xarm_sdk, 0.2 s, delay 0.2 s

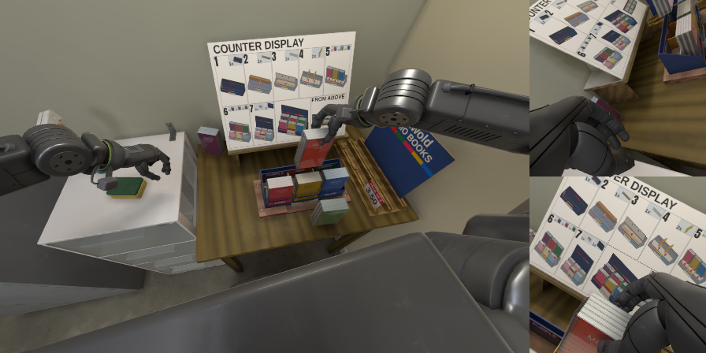R 427 -250 243, 4 28 -96, 100 -9 1, 33, tips 12 16 104, 20 62 106, 5 62 105, -8 35 48, -18 34 43. L 462 179 179, 0 0 -100, -64 77 0, 13, tips 13 -27 105, 20 -52 106, 5 -52 105, -8 -34 55, -18 -32 50. Base. Head -15 57. Camera 121 -19 592, 53 -14 -84, -26 -97 0
right.set_servo_cartesian([427.1, -250.0, 243.1, 179.3, -16.4, 85.3])
right.set_gripper_position(351)
right.move_thumb(11.9, 16.4, 104.2)
right.move_index(19.5, 62.1, 105.5)
right.move_middle(5.0, 62.4, 105.3)
right.move_ring(-8.1, 34.6, 47.5)
right.move_little(-18.1, 34.4, 43.3)
left.set_servo_cartesian([461.8, 178.9, 179.0, 179.9, -0.2, -140.2])
left.set_gripper_position(134)
left.move_thumb(12.6, -26.6, 104.9)
left.move_index(20.3, -52.2, 105.7)
left.move_middle(5.3, -51.8, 104.8)
left.move_ring(-8.1, -33.7, 55.2)
left.move_little(-18.0, -32.3, 49.9)
base.move(0.0, 0.0, 0.0)
head.move(-15.1, 56.9)

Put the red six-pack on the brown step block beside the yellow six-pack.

right.set_servo_cartesian([425.6, -249.9, 230.5, 178.5, -19.0, 84.9])
right.set_gripper_position(197)
right.move_thumb(13.0, 30.5, 101.3)
right.move_index(18.8, 54.1, 104.1)
right.move_middle(4.8, 56.1, 103.7)
right.move_ring(-8.2, 34.3, 48.1)
right.move_little(-17.8, 34.5, 43.3)
left.set_servo_cartesian([462.0, 179.2, 178.9, 179.9, -0.2, -140.3])
left.set_gripper_position(135)
left.move_thumb(12.7, -26.0, 104.8)
left.move_middle(4.4, -51.9, 104.8)
left.move_ring(-8.1, -33.7, 55.3)
left.move_little(-17.5, -32.5, 49.2)
base.move(0.0, 0.1, 0.0)
head.move(-15.0, 56.9)
